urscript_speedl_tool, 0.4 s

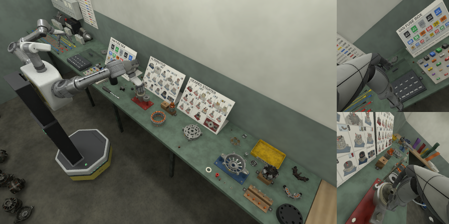R -225 1130 1212, 2 100 -7, 73 -6 -68, 11, tips 17 32 122, 18 70 124, 7 47 79, -11 43 71. L -973 949 1683, 0 100 0, -66 0 -75, 104, tips 9 10 133, 25 -112 135, 6 -113 135, -11 -113 131. Base. Camera 1254, 1 76 66, 100 -2 0

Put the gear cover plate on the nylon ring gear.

speedl(in_tool([-0.001, -0.001, 0.000, 0.00, 0.00, 0.00]), a=5) # right
rq_move(215) # right
set_thumb([-0.001, -0.004, 0.000]) # right
set_index([-0.001, 0.004, 0.000]) # right
set_middle([0.000, 0.000, 0.000]) # right
set_ring([0.000, 0.000, 0.000]) # right
speedl(in_tool([0.000, 0.000, 0.000, 0.00, 0.00, 0.00]), a=5) # left
rq_move(0) # left
set_thumb([0.000, 0.000, 0.000]) # left
set_index([0.000, 0.000, 0.000]) # left
set_middle([0.000, 0.000, 0.000]) # left
set_ring([0.000, 0.000, 0.000]) # left
set_base([0.000, 0.000, 0.000])
